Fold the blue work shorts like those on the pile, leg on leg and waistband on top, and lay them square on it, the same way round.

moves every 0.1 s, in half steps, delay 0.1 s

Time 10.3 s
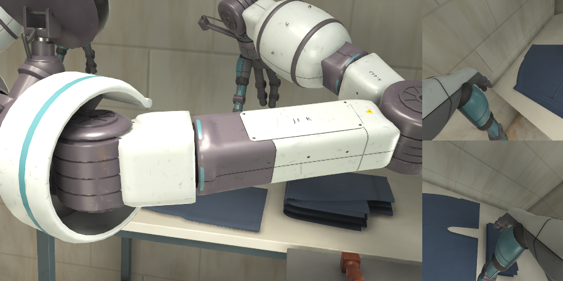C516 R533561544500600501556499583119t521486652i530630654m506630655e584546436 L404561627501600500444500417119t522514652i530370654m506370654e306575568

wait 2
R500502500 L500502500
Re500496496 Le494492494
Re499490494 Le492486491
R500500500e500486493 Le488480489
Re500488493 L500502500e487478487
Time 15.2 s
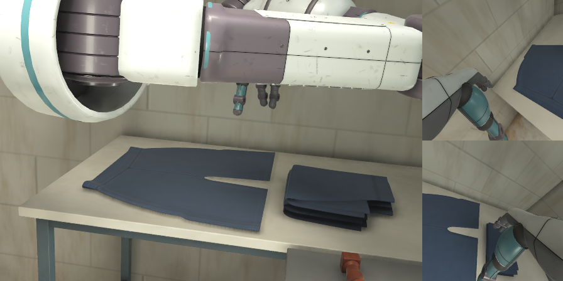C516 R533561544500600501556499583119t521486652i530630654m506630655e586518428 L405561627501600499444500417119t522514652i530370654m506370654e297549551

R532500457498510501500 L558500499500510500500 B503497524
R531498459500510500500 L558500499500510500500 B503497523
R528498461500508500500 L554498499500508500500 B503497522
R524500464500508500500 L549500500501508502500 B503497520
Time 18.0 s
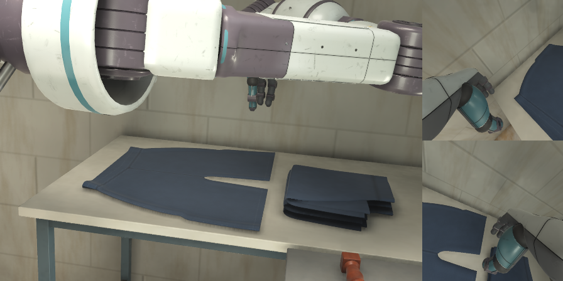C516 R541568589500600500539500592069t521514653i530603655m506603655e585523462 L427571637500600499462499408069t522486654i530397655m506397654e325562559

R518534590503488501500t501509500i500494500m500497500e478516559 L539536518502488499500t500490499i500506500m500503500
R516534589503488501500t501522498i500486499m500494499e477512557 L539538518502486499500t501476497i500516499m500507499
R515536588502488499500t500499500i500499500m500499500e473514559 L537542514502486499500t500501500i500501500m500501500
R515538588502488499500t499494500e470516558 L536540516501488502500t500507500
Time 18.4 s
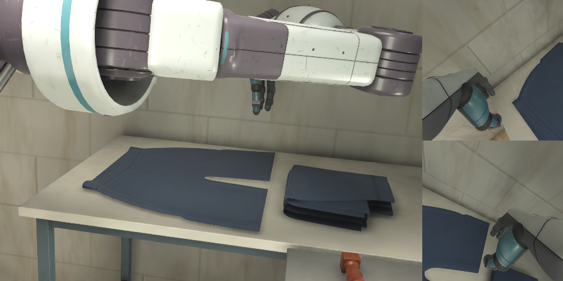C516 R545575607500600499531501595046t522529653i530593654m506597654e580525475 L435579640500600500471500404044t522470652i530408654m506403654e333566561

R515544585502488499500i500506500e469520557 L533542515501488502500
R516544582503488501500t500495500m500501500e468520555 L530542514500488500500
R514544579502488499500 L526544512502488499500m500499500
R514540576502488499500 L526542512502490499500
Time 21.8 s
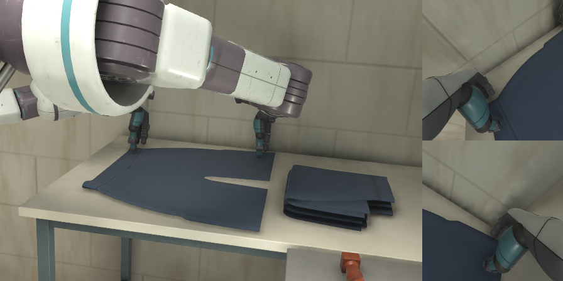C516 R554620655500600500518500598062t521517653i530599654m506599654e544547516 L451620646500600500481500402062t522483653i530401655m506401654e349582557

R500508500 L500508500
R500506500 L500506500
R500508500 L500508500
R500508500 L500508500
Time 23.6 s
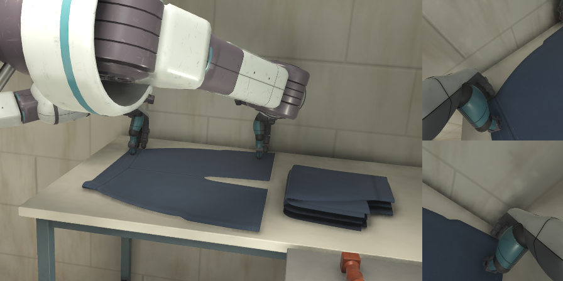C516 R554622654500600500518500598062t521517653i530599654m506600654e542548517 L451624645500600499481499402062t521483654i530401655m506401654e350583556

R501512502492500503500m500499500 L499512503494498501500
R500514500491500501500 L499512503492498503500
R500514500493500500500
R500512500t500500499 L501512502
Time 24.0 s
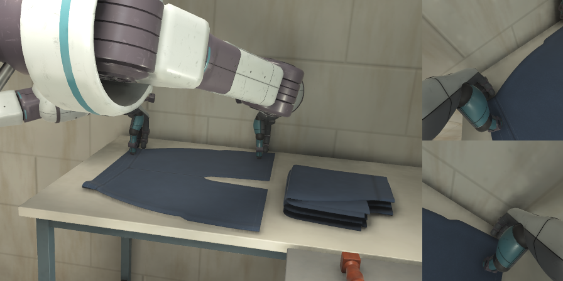C516 R554622654499600496518504598063t521516654i530600654m506600654e539547519 L451624646500600496482496402062t521483654i530401655m506401654e351582557

hold
hold
Rm500500501 Li500499500
Ri501499501
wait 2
R501512497498500501500t500504500i500497500m500496500 L500512500498500501500t500497499i500503500m500503500
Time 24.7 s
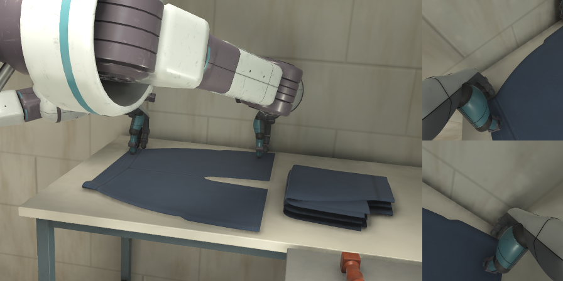C516 R554621654499600496519504598063t521516653i530599655m506599655e539547520 L451624646499600496482496402062t521484654i530401654m506401654e351582557

R499510494502500499500t500505501i500495500m500494500 L498510497503500501500t500495499i500505500m500505500
R499510491504500500500 L499510494503500501500
R499510491t500504500m500494500 L499510491t500496500i500505500m500505500
R499508491t500504500i500494500m500494500 L497508492498500501500t500496500i500505500m500505500
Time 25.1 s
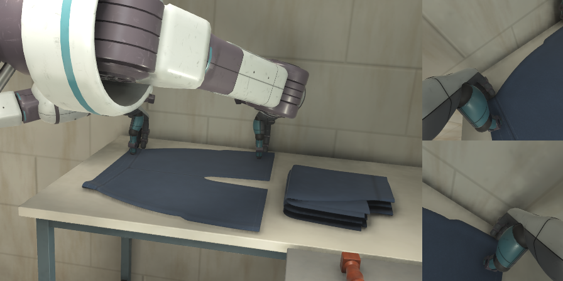C516 R554622654499600499519501598055t521520654i530598655m506594655e543548517 L451624645500600498482498402057t521481653i530403655m506405654e350583556

R499508494t500504500i500494500m500494500 L499508494t500496500i500505500m500505500
R500508493t500504500i500494500m500494500 L499510494t500497500i500505500m500505500
R500510493t500504500i500493500m500494500 L499510494t500497500i500505500m500505500
R499510491t500505500i500493500m500494500 L497510492t500497500i500505500m500505500
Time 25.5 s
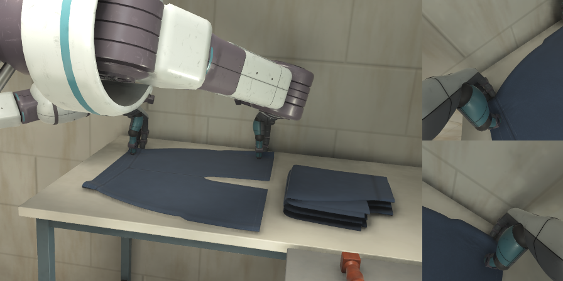C516 R554622652499600499519501598043t521526654i530592655m506587655e545548515 L450624644500600498482498402047t521476653i530406655m506411655e349583555

R497510492t500505500i500493500m500494500 L497510492t500497500i500505500m500505500
R499510494t500505500i500492500m500494500 L497510492t500497501i500506500m500505500
R500510493t500505499i500492499m500494499 L499510494t500497501m500505500
R500512493t500505499i500491499m500494499 L499510494t500497501i500506500m500505500
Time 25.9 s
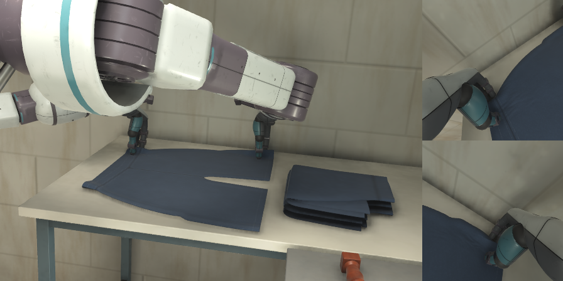C516 R553622651499600499519501598033t521530654i530587655m506580655e546548514 L450624643500600498482498402039t522472653i530410655m506416655e348584555

R500510493t500505500i500492499m500494500 L500510493t500496500i500506500m500505500
R500510493 L499510491t499495500i500506500m500505500
R500510493t500503500i500494500m500495500 Lt500495500i500507500m500506500
R500510493t500504500i500495500m500495500 L499510494t500496500i500507500m500506500
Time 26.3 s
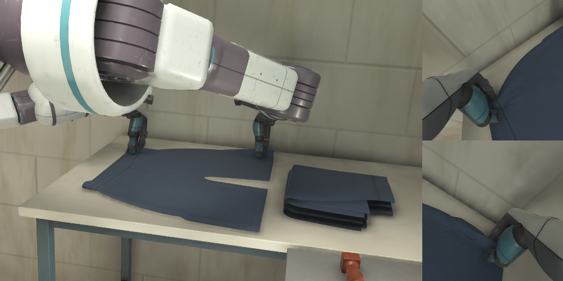C516 R553622650499600499519501598019t522536653i530578655m506573655e548548512 L450624641500600498482498402028t522466653i530415655m506421655e348584555

R499510494t500503500i500495500m500495500 L499510494t500495500i500507500m500506500
R500510493t500503501i500494500m500495500 L497512492t500495500i500507500m500506500
R500510493t500504501i500494500m500494500 L497512492t499495500i500508499m500506499
R500510493t500504501i500494500m500494500 L499510494t499495500i500508499m500506499
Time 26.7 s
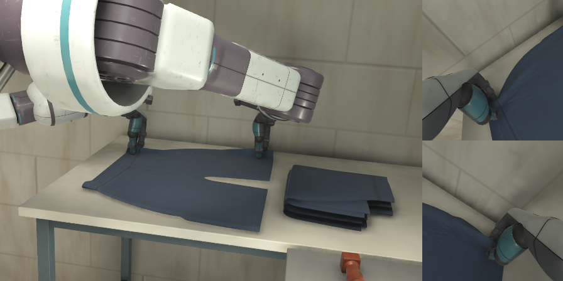C516 R553622649499600499519501598009t522541653i530573655m506568655e549548511 L450624640500600498482498402016t522461653i530422656m506428655e347584554

Rt500505500i500493499m500494499 Lt499495500i500508499m500506500
Rt500505500i500493499 L500510500t499495500i500506500m500505500
Ri500492499m500496499 Lt499494500i500506500m500506500
Rt500509498i499493498m500496498 Lt499499499i500507499m500506499
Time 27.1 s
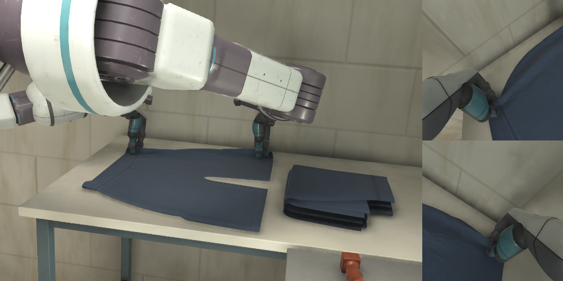C516 R552622648499600499518501598002t522544654i530568656m506564655e550548510 L449624639500600498482498402005t522457654i530430655m506434656e347585554

Rt502524491i499484493m501490495 Li500508499m500503499
R503510501t504537484i498475488m501486492 Lt500490497i499507497m500505497
Rt504540482i498473487m501485492 Lt502475493i499514494m501508496
Ri498474488 Lt504463486i499521489m501512493
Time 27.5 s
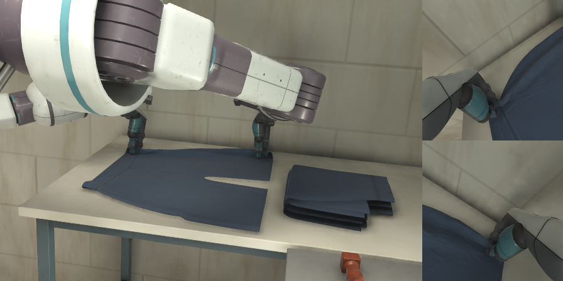C516 R553622648499600498518502598000t522545654i531566655m506563655e550548510 L449624639500600498482498402003t522459654i530434656m506436655e347585554

Lt505459482i499525488m501514492
Lt505461483
hold
hold
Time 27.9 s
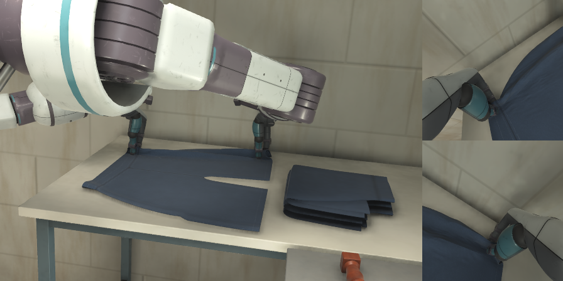C516 R552622648499600498518502598000t522546654i530566655m504559653e550548510 L450624639500600497481497402000t521455654i527433655m505436655e347585554

R501500497 L500506500
R501490494 L501500497
R501478490502500499500 L499494494503500501500
R498468489 L499488491
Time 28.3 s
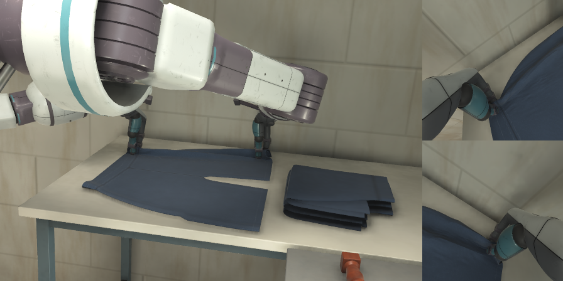C516 R552621647499600498519502598000t522546654i530566655m504559653e551548509 L449624639499600497481497402000t522455654i528433655m504437655e347585554

R497462483501500497500 L497482488502500499500
R497458480 L497478488502500499500
R498458478502500499500 L496478486503500501500
R497454476 L496478486503500501500
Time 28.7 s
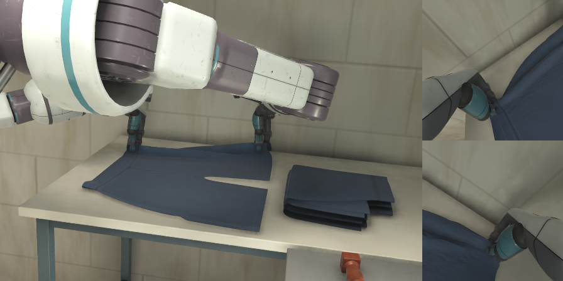C516 R552614644501600499519501598000t522546654i530566655m504559653e556545505 L449620637500600499481499402000t522455654i529433655m504437655e345584554

R495452473e531474471 L498474485
R495446470500500500500e531472471 L497472483
R496446467e532472468 L497470480502500499500
R494448464500500500500e530476469 L496472479
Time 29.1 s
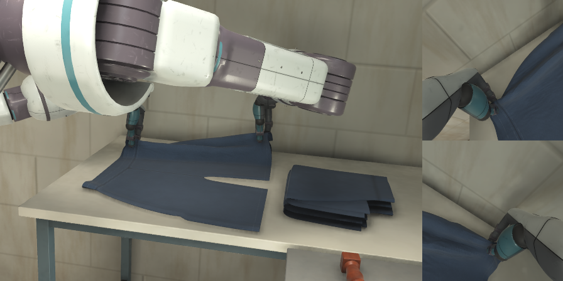C516 R551604639501600501519499598000t522546654i530566655m504559653e563540499 L448615634500600501481500402000t522455654i529433655m504437655e343584554

R493446462 L496472479
R493444462 L495470480
R493448459500500500500 L495474477
R494452457 L494474475500500500500
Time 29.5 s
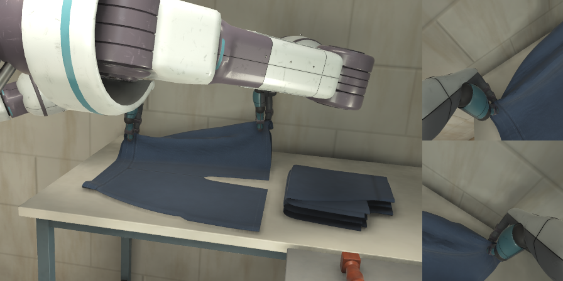C516 R549593631501600501519499598000t522546654i530566655m504559653e569536492 L448609630500600502481502402000t522455654i529433655m504437655e341583554

R493454455503500501500 L496476474503500501500
R491456456 L496478474503500501500
R493460455503500501500e527478460 L497480476504500500500
R493464455503500501500 L495480477e484494501
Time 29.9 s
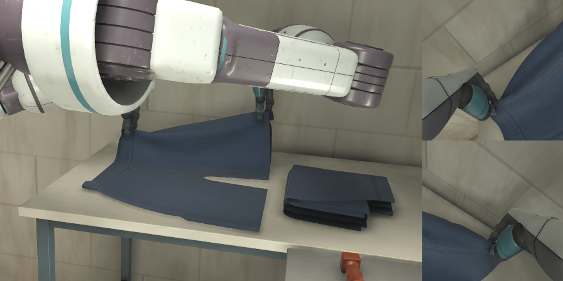C516 R548583622502600503519496598000t522546654i530566655m504559653e575533484 L447604625501600503481503402000t522455654i529433655m504437655e339582553

R493468455503500501500 L494484475503500501500
R492468458503500501500 L495484477503500501500
R493472459502500499500 L495488477504500500500
R493476462502500499500 L496488479
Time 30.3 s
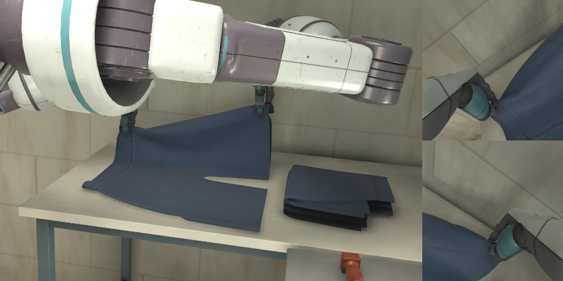C516 R546576613502600506519494598000t522546654i530566656m504559653e580530476 L446600620501600506482506402000t522455654i529433655m504437655e336582553

R494480464 L496490482502500499500
R494482468503500501500 L497492483
R496486472 L496494486502500499500
R496490479 L497496488
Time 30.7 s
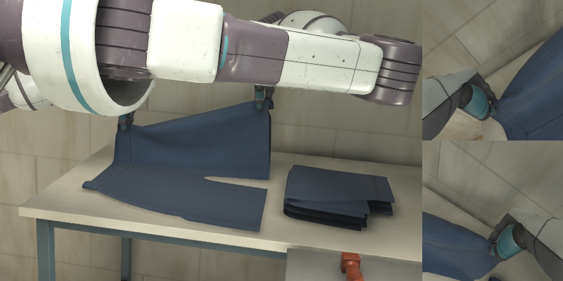C516 R545572606502600508519492598000t522546654i530566656m504559653e582529469 L445598616502600508482508402000t522454654i529433655m504437655e334582552

R499494487 L499498494501500502500
Lt504462483
hold
hold
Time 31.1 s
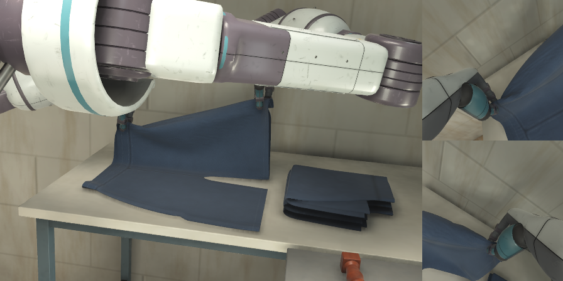C516 R544570603502600508519491598000t522546654i530566656m504559653e584528466 L445597615502600509481509402000t522454654i529433655m504437655e334582552

hold
hold
hold
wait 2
R499494491502500499500 L499496494
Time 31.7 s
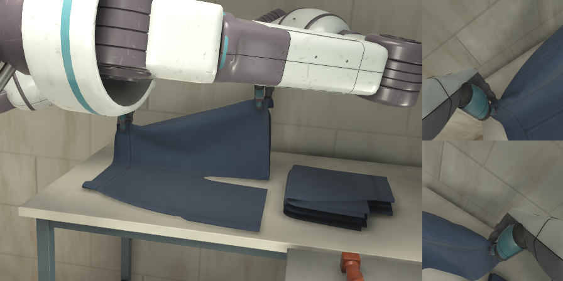C516 R544570603502600508519492598000t522546654i530566656m504559653e583528467 L445597615501600509481509402000t522454654i529433655m504437655e334582552

R497490483 L498494489502500499500
R496486474504500500500 L496490486
R495486470e511488472 L497490483504500500500
R495486465504498500500 L496490482
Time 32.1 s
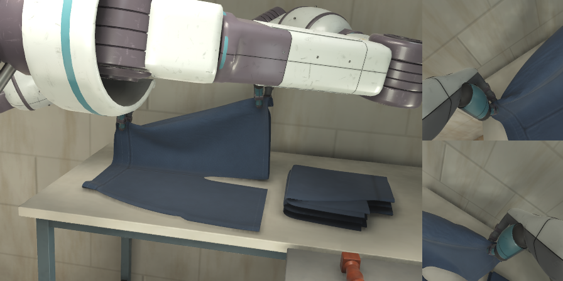C516 R543568598502599511519489598000t522546654i530566656m504559653e585527462 L444596612502599510482511402000t522454654i529433655m504437655e333582551

R494486464 L496492479504500500500
R493490459504500500500 L495492477
R492490458504500500500 L496492474504500500500
R492494453504500500500 L496494474504500500500e487498494
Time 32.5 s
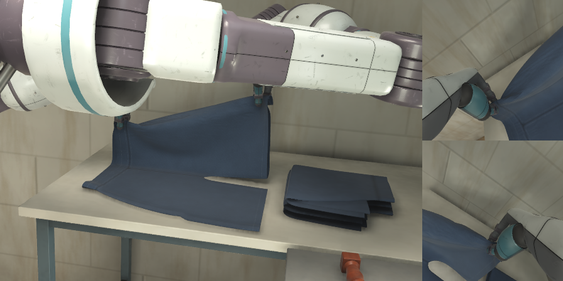C516 R542566591503599514518486597000t522546654i530566656m504559653e587526454 L443594608503599513482514403000t522454654i529433655m504437655e331583550

R491498451504500500500 L495498473504500500500
R492504449506500499500 L494500471506500499500
R491512447506500499500 L493504469506500499500
R491516444507500500500 L495506470507500500500
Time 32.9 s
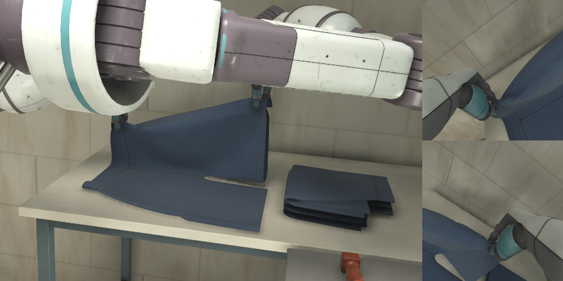C516 R540566582504598518518482597000t522546654i530566656m504559654e589526447 L442594603504598517482517403000t522454654i529433655m504437655e328583548

R490520443509500499500 L494510468507500500500
R492524441508500497500 L494514468509500499500
R491526444508500497500 L494514468509500499500
R491528447509500499500 L494516468509500499500
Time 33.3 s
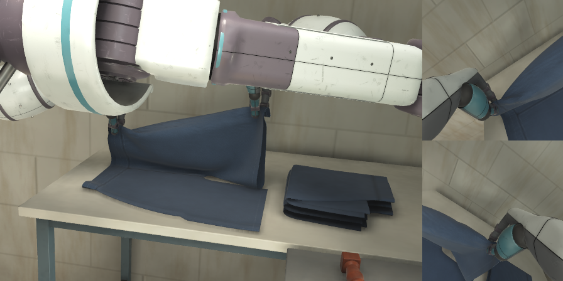C516 R538570570505597524518476595000t522547654i530566656m504559654e590527435 L441596597504597523482523404000t522454654i529433655m504437655e325586545

R491532447509500499500e502494442 L493516469508500497500e482508483
R492536449509500499500 L494518471511500498500e479508482
R491540451509500499500 L494520471511500498500
R491546451509500499500 L496522472511500498500
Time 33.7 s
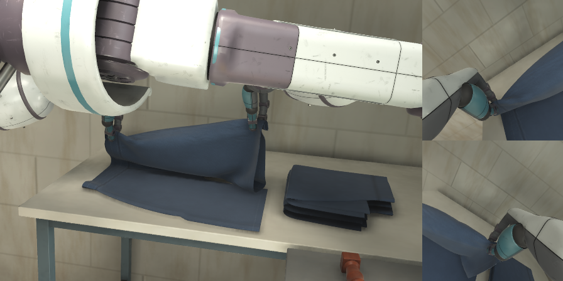C516 R536578559506595531518468593000t522547654i530566656m504559654e591527420 L440599590506595530482531407000t522454654i529432655m504437655e321589540

R492548453511498498500 L495524473509500499500
R492548453511500498500 L495524473509500499500
R493548455509500499500 L496524474511500498500
R492548458509500499500 L496524474511500498500
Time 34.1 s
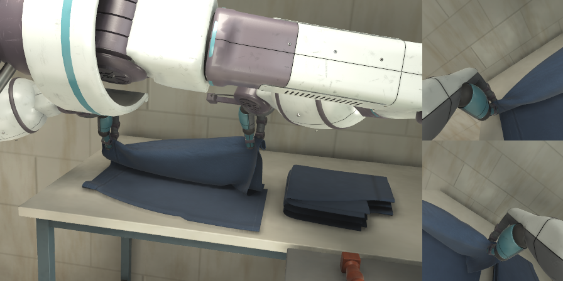C516 R534588550507592538517461591000t522547654i530567656m504559654e590527411 L439604585507593536482537409000t522454654i529432655m504437655e317592535

R492546458511500498500 L494524475511500498500
R493544459511500498500 L495524477511500498500e487508480
R495544461508500497500 L495524477511500498500
R494544464508500497500 L496522479511500498500
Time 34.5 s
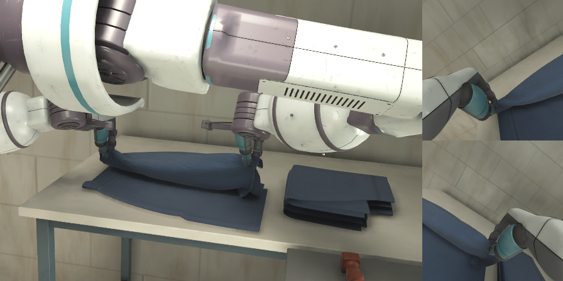C516 R533596543508589544517455588000t522547654i530567656m504559654e589527406 L438608580509590542483543411000t522454654i529432655m504437655e315594531

R492544465509500499500 L496522482509500499500
R495542465509500499500 L496522482509498499500
R496538467509500499500 L496520482509498499500
R494536468508500497500 L497518480509500499500
